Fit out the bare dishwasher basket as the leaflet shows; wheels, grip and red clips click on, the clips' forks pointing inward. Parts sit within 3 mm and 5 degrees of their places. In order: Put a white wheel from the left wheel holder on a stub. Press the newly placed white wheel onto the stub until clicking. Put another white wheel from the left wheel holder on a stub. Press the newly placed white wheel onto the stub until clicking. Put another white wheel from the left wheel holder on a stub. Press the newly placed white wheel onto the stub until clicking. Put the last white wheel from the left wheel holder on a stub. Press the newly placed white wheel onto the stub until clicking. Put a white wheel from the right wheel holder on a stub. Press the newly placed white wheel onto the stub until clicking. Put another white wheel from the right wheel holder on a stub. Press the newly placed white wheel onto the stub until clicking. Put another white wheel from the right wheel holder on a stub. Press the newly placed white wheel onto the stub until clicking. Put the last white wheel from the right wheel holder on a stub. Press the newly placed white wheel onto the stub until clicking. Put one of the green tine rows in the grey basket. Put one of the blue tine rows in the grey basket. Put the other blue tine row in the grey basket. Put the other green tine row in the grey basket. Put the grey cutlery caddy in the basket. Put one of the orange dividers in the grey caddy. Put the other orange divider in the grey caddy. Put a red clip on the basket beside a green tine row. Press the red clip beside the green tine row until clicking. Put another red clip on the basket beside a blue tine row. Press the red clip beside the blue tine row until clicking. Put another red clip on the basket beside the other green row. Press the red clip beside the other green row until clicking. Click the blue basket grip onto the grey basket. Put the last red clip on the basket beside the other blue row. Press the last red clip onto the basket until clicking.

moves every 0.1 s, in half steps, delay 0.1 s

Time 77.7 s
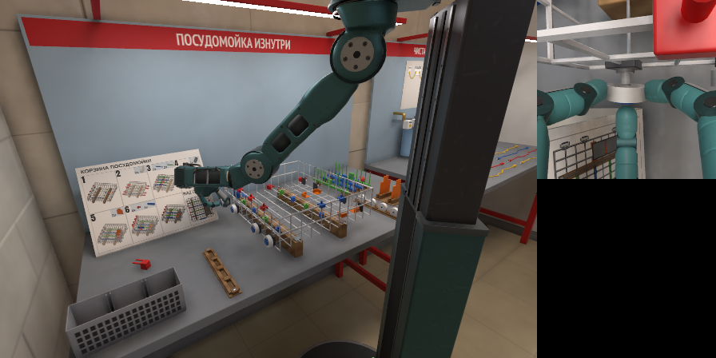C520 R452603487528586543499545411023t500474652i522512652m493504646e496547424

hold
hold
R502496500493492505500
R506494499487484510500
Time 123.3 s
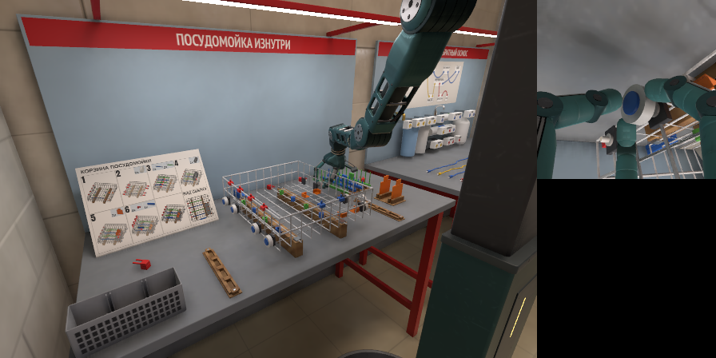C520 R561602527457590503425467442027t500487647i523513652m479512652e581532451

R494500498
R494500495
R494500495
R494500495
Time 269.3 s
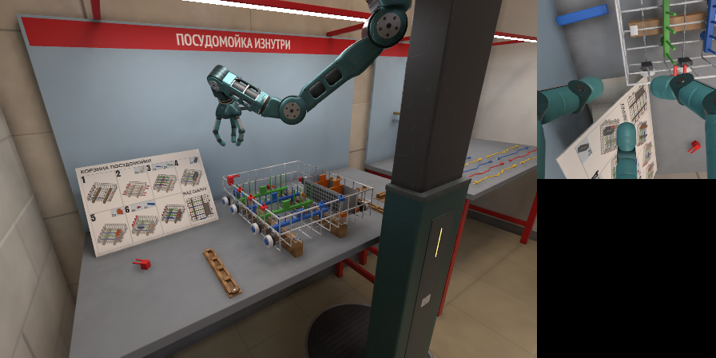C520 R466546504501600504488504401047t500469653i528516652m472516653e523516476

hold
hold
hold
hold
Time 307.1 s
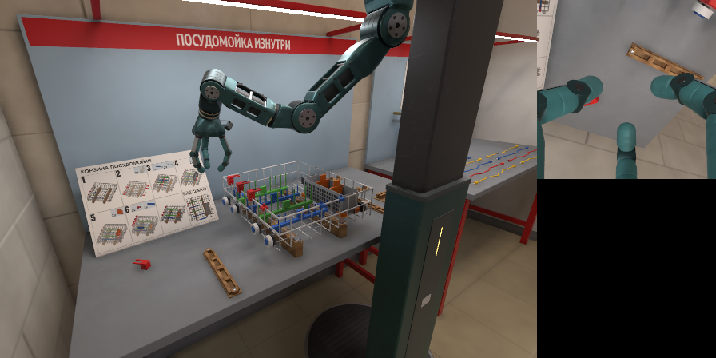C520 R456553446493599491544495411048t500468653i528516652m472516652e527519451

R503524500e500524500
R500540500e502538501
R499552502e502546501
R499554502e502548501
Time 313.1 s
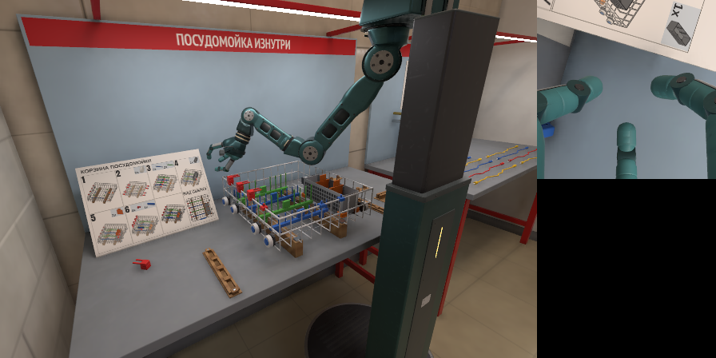C520 R448570516428558539483431571048t500468653i528516652m472516652e542553485

R513512525478532498500
R513514525478532498500
R514516524478530498500
R514518524478530498500
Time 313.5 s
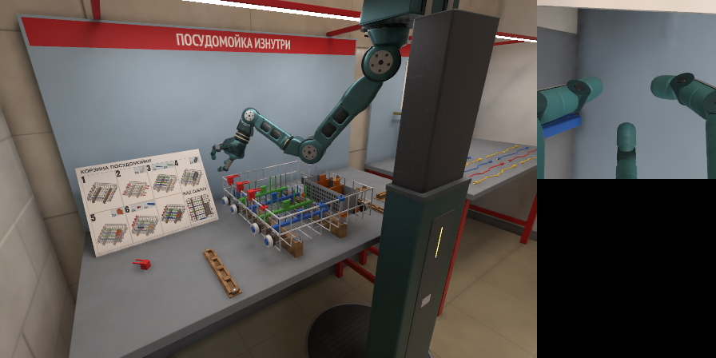C520 R451573521439565544500444583048t500468653i528516652m472516652e542553487

R514520524478532498500
R516522522477532497500
R517524521477530497500
R518524519477530497500
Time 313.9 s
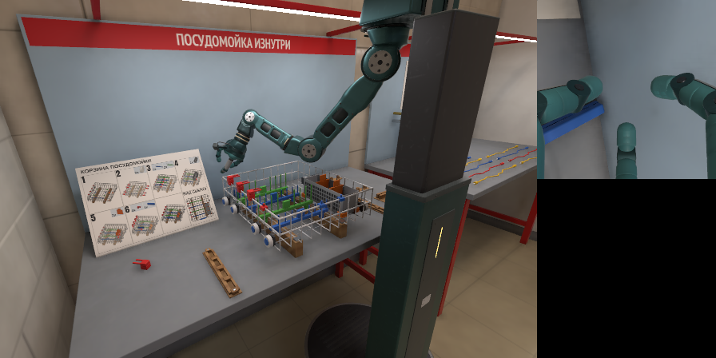C520 R454578526450574546519458589048t500468653i528516652m472516652e542552489

R518526519477530497500
R518528516478530496500
R519528518478530496500
R519530515477532497500
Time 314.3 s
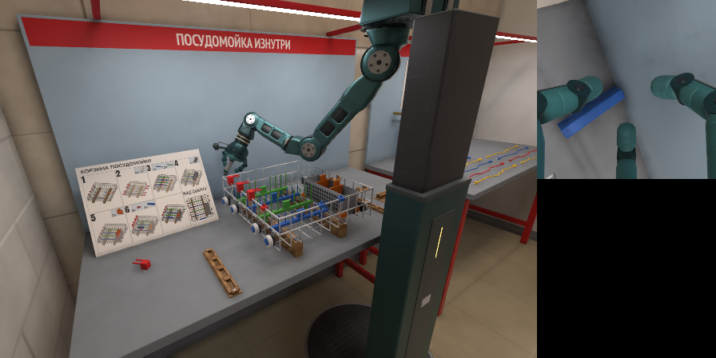C520 R459584530462582542538472588048t500468653i528516652m472516652e542552491

R519532515477532497500
R522534514478530496500
R522534514477530497500
R522536514477532497500
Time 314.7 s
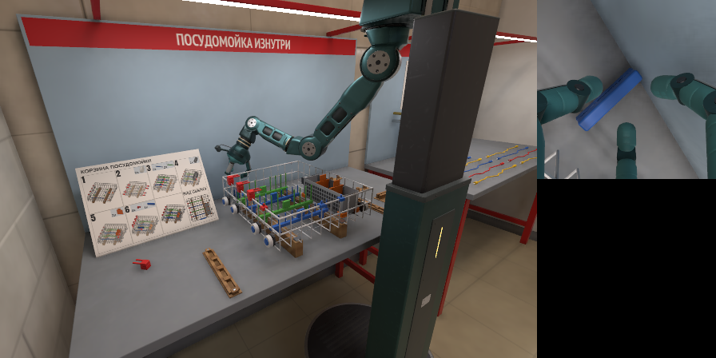C520 R463591533474590535557485581048t500468653i528516652m472516652e544552494

R521540512477530497500
R521542512480530497500
R524544511480530497500
R521540509481528498500
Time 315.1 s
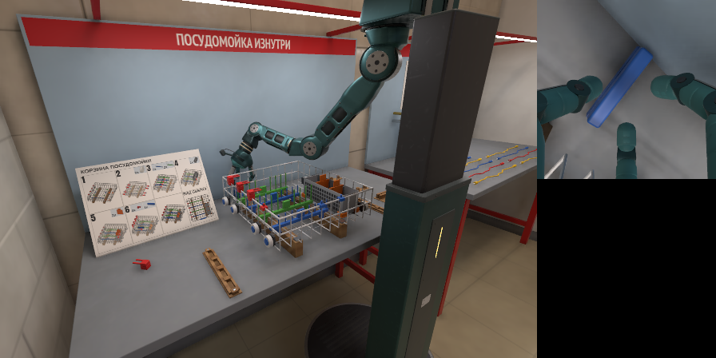C520 R468600535483595525574496567048t500468653i528516652m472516652e546552496

R518536506484522498500
R510522503490512500500
hold
hold
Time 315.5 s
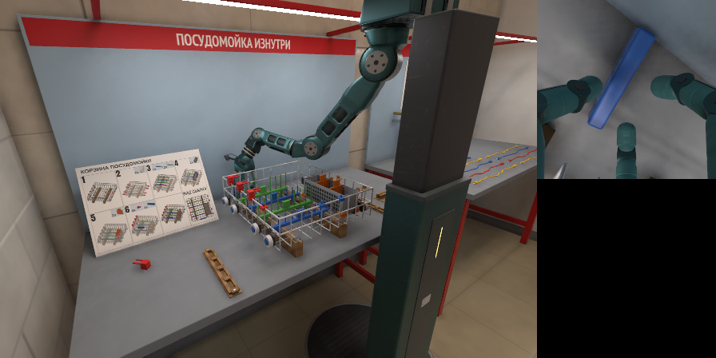C520 R471605536485597519581501559048t500468653i528516652m472516652e547553497

hold
R500518500501502498500
R497538500
R497544500
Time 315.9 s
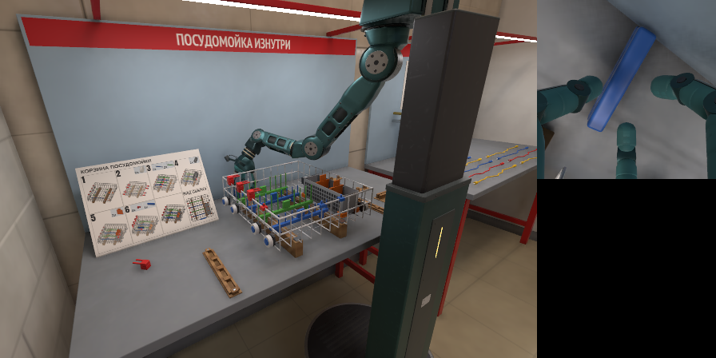C520 R471609536486597519581500558048t500468653i528516652m472516652e547553497

R497536500
R499528502
R500520500
R500510500
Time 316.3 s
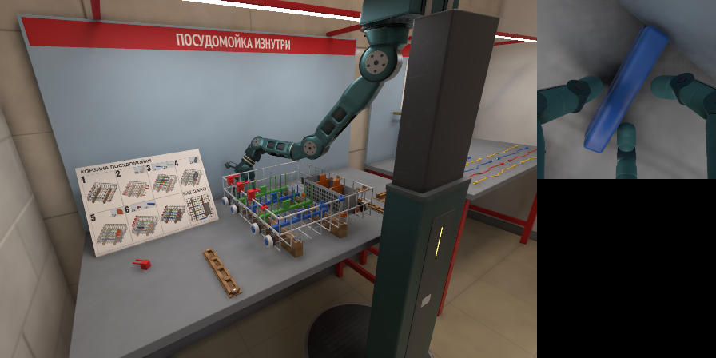C520 R470615536486597520581500558048t500468653i528516652m472516652e546552497

R500504500
hold
Rt500504500i498499500m502499500
Rt500509500i493496500m507496500
Rt500513500i490494500m510494500
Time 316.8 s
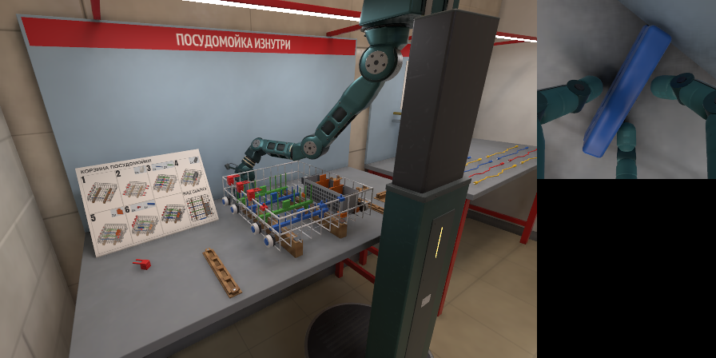C520 R470616536486597520581500559046t500470653i527516652m473516652e546552497

Rt500506500i490494500m510494500
Rt500506500i495497500m504498500
Rt500502499i499499499
Rt500511495i491494495m509495495
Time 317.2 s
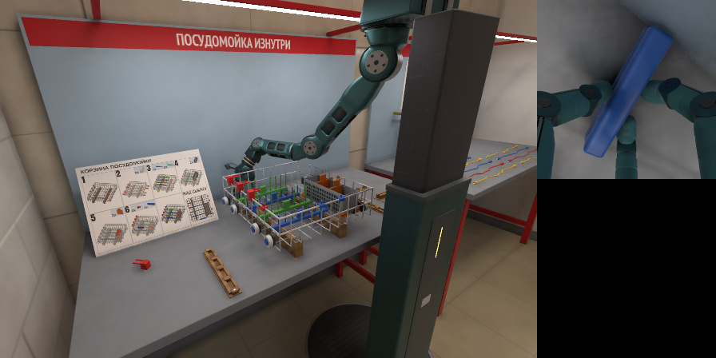C520 R470616536486597520581500559029t500477654i519511653m481511653e546552497

Rt500519491i481489489m519489489
Rt500524488i474485484m526485484
R500494500
R500488500
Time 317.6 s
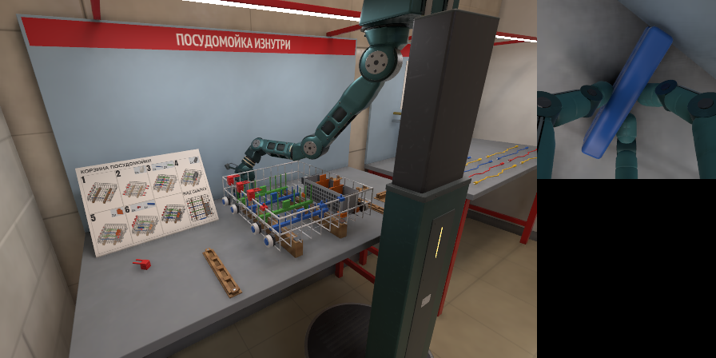C520 R470616536486597520581500559020t500477653i514508650m486508650e546552497

R500480500i482489487m518489487
R500478500i484491489
R500476500
R502476501
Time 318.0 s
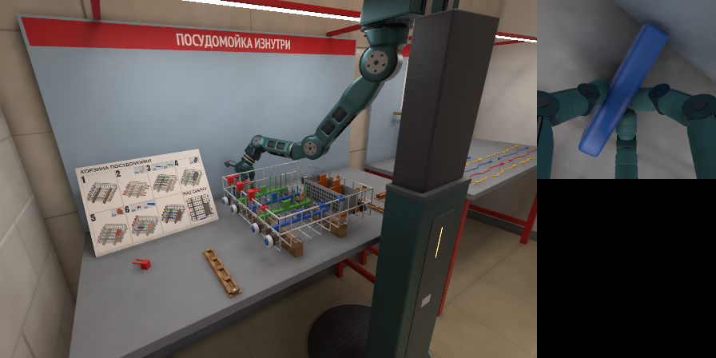C520 R470612536486597520581500558016t500475654i510506649m489506649e546552497

R503484500
hold
R500500500
hold
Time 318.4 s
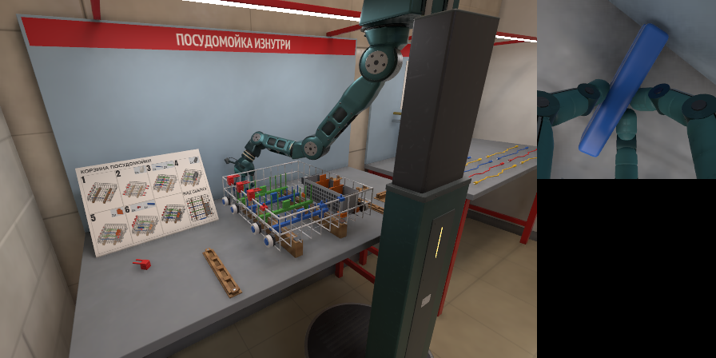C520 R470609536486597520581500559016t500475654i510506649m489506649e546552497

R503494502
R523470510500506503500t500527487i485490489m516490489
R544440522502512504500
R562422528502518507500
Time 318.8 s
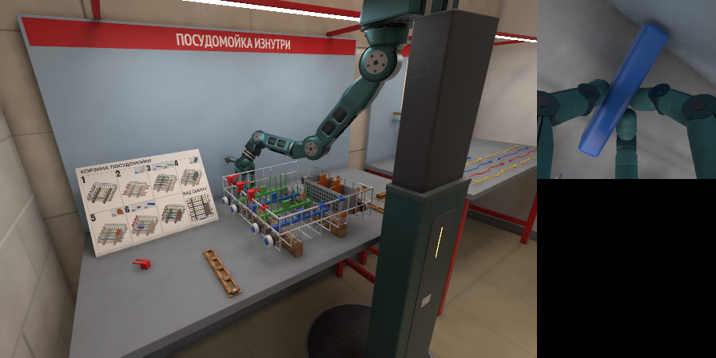C520 R473605537486597520583501556016t500475654i510506649m489506649e550555496

R569416529502522507500
R576420529503526505500i485490489m515490488
R579424532503528505500t500527486i485490489m515490488
R584434535502532507500i485490489m515489488
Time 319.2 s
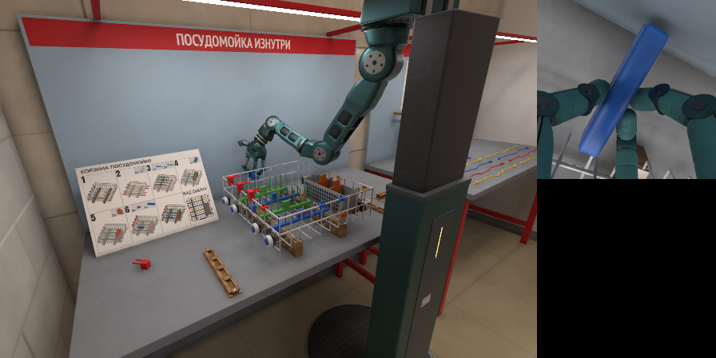C520 R488588544484596525591504542016t500475654i510506649m489506649e559559495

R589444539501536506500i485490489m515489489
R590458540499540504500i485490489m515489489
R588466541498540503500i485490489m515489489
R587474535496540502500i485490489m515489489
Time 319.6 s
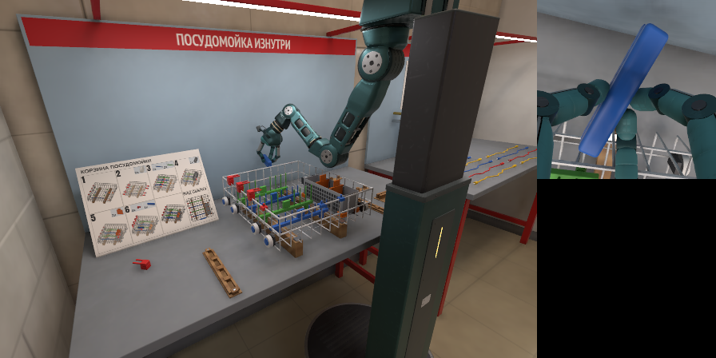C520 R507577552487595529598509517016t500475654i510506649m489506649e566561496

R588478531496540502500i485489489m515489489
R590482525496540502500i486489489m515489489
R593486517494540501500i486489489m515489489
R595488511494540501500i486489489m515489489
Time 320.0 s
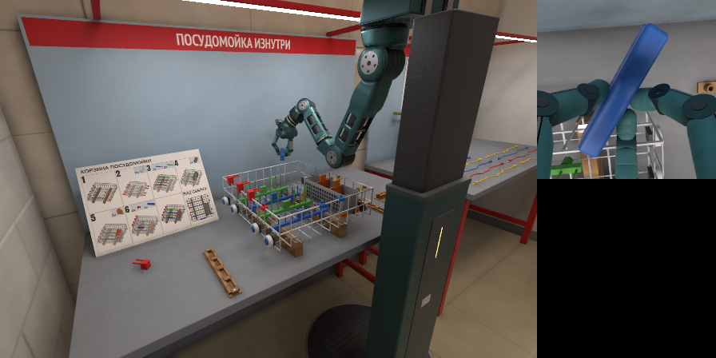C520 R526572558493596529599511488016t500475654i510506649m489506649e572563496

R598488505494538501500i486489489m515489489
R598492501494538501500i486489489m514489489
R601494495494540501500i486489489m514489489
R601498491496540499500i486489489m514489489
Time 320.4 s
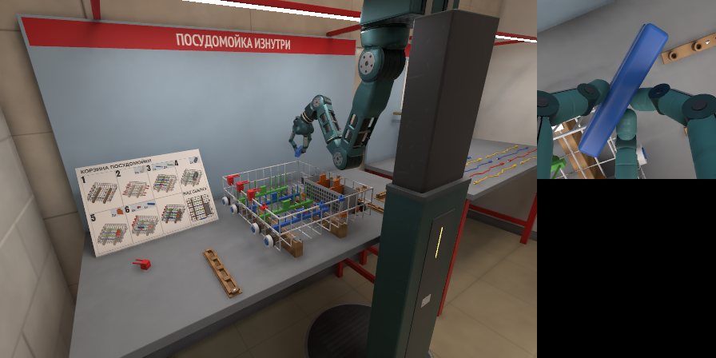C520 R546570558499597525591511460016t500475654i510506649m489506649e579565494

R604498488496540499500i486489489m514488489
R603502482494538501500i486489489m514488489
R603504479494538501500i486489489m514488489
R601506478494540498500i486489489m514488489
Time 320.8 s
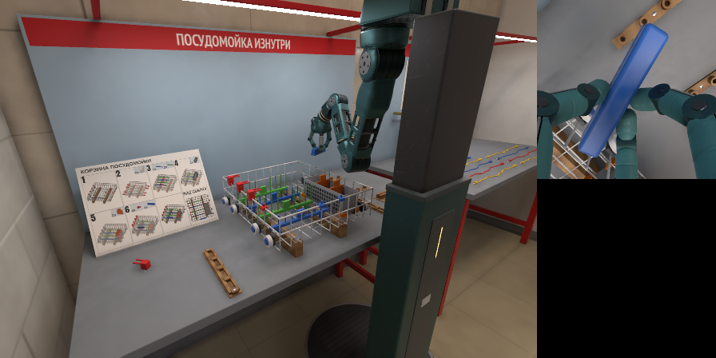C520 R568570555505598521576510436016t500475654i510506649m489506649e586567489

R601508475494540498500i486489489m514488489
R601508472494540498500i486488489m514488489
R600508469494540498500i486488489m514488489
R599510468496538499500i486488490m514488489
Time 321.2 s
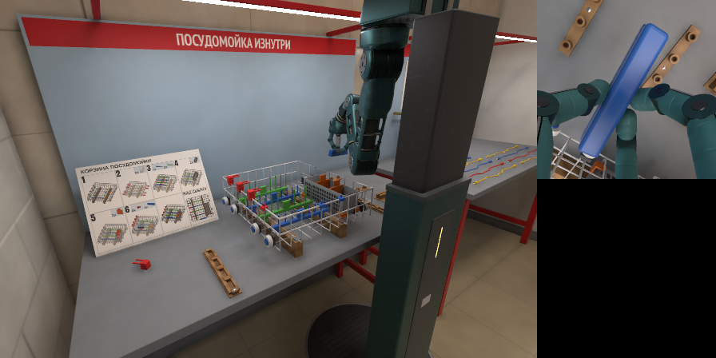C520 R590572549510598515554507416016t500475654i510506649m489506649e590568484

R598510465496538499500i487488490m514488489
R597510464496540499500i487488489m514488489
R595510460496540499500i487488489m514488489
R593508456494540498500i487488490m513488490
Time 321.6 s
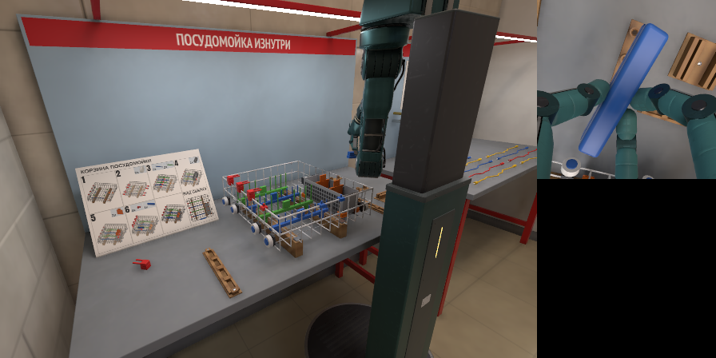C520 R611574542513599508528504404016t500475654i510506649m489506649e594568480

R590508454495538496500i487488490m513487490
R588506450498540496500i487488490m513487490
R586504446498540496500i487488490m513487489
R584502441498540496500i487488490m513487489
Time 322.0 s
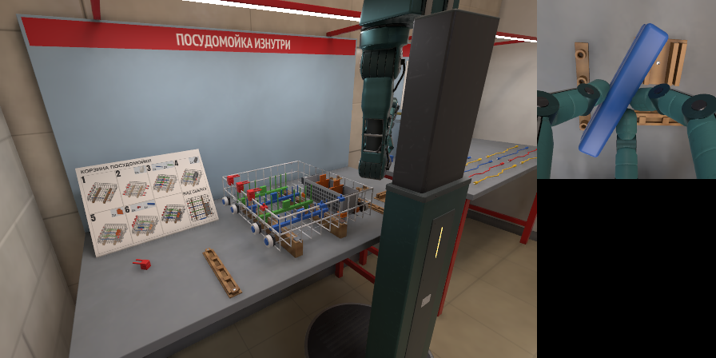C520 R630576531515599502499502400016t500475654i510506649m489506649e596569477

R581504439498538496500i487488490m513487489
R578506437499538494500i487488490m513487490
R576506435499540494500i487488490m513487490
R575506434499540494500i487488490m513487490
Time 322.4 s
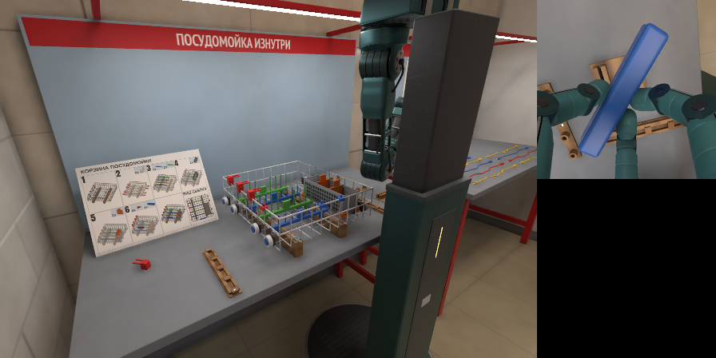C520 R647577518517598497471502404016t500475654i510506649m489506649e597569474

R574506431499538494500t500528486i487488490m513487490
R574506431501538493500i487488490m513487490
R574506431501540493500i488488490m513487490
R573506430501540496500i488488490m513487490
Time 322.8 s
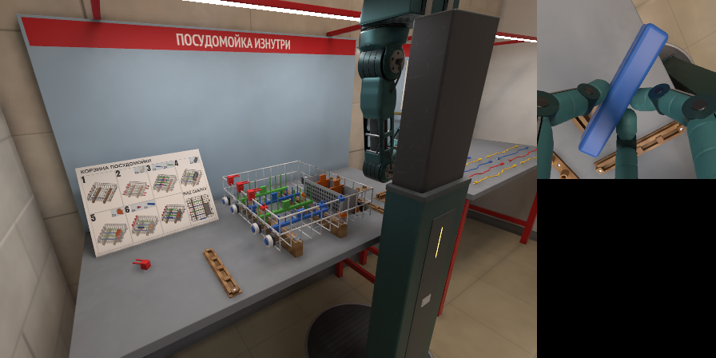C520 R662578503519598492445504416016t500475654i510506649m489506649e600569472

R573508430501540496500i488488490m513487490
R573508430501538493500i488488491m513487490
R570506430501538493500i488488491m512487490
R562506437499534494500i488488491m512487490
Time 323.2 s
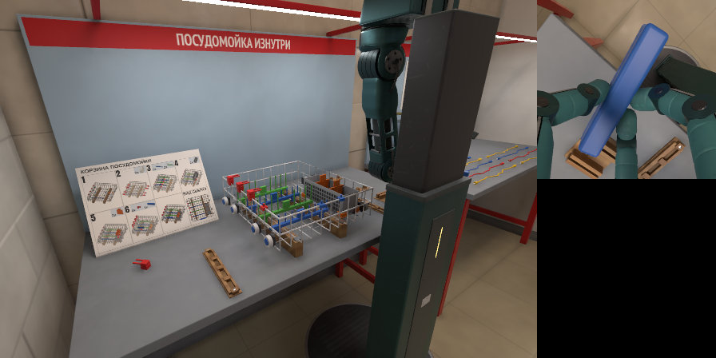C520 R678580488519597488424507435016t500475654i510506649m489506649e606568471

R550506450501528496500i488488491m512487490
R529502472500516497500i488488491m512487490
Ri488488491m512487490
Ri488488491m512487490
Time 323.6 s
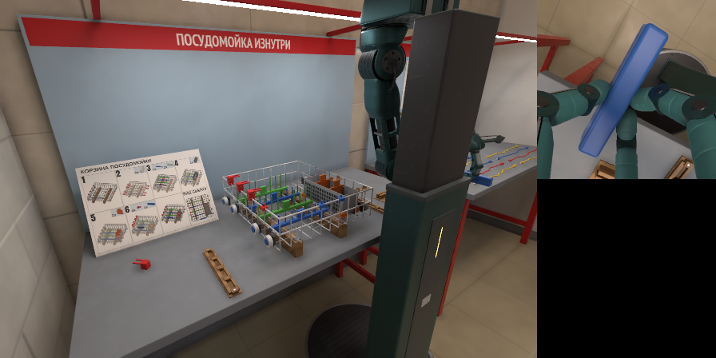C520 R687581479518597485414508449016t500475654i510506649m489506649e609567471

Ri488487491m512487490
Ri488487491m512487490
R500500500i488487491m512487490
R500496500i488487490m512487490
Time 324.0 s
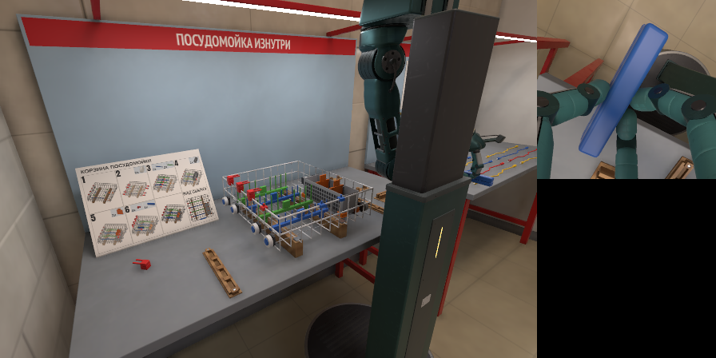C520 R686581479519597485414509449016t500475654i510506649m489506649e609567471

R500484500i489487490m512487490e498484499
R500468500i489487490m512487490e497466500
R500454500i489487490m512487490e498456499
R498446499i489487490m512487490e504454501
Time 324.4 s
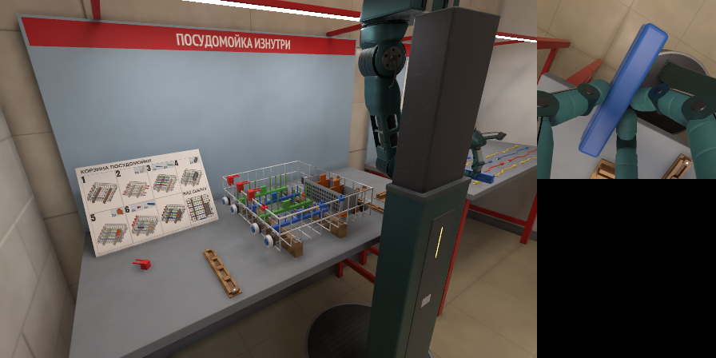C520 R687576479519597485414509449016t500475654i510506649m489506649e609561471

R500444500i489487490m512487490e507454501
R500452500i489487491m511487491e503456500
R500458500i489487491m511487491e498458499
R500458500i489487491m511487491e497458500
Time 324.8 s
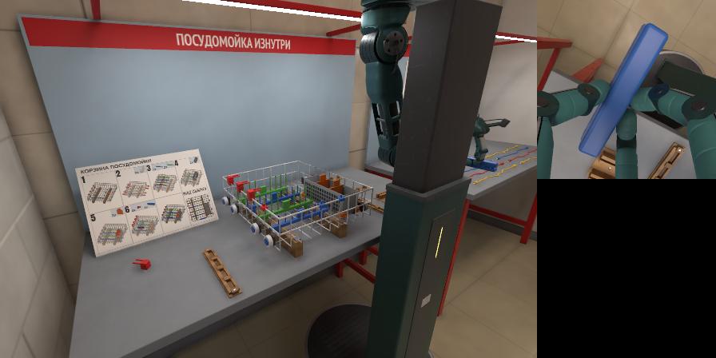C520 R686565479519597485414509449016t500475654i510506649m489506649e610552471

R500460500i489487491m511486491e496458499
R500470500i489487491m511486490e491460498
Ri489487491m511486490
Ri489487491m511486490
